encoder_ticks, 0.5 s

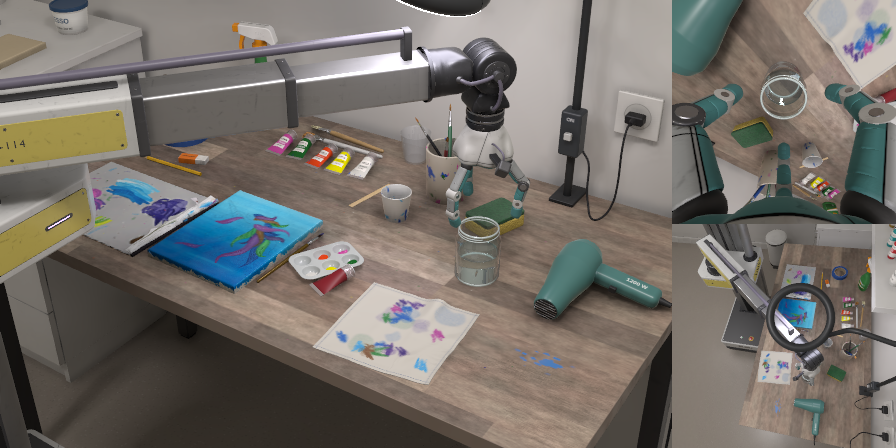R joints -50 194 184 0 -90 -148, 578 623 139, 0 -1 -100, -95 -30 0, 101, tips 0 -59 146, 51 29 147, -51 29 147. Torso joints 655. Camera 1218 -640 982, -51 68 -53, 81 58 -3
1482,194,184,2046,1020,364,101,0,-59,146,51,29,147,-51,29,147,655

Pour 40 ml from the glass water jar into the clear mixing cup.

1482,194,184,2047,1021,365,102,0,-59,146,51,30,147,-51,30,147,601
